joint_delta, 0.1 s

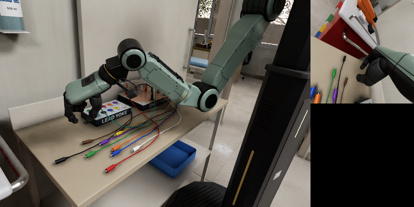R joints -88 27 97 -21 -84 -6, 177 648 123, 37 0 -93, 13 99 5, 10, tips 20 35 148, 21 76 150, 8 52 89, -13 49 79. Torso joints 608. Base. Camera -378 748 424, 76 -51 -40, -52 -85 9

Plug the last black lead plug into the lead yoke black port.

R517471527578555349499t500501500i500499500m500500501r500499500 B500500500
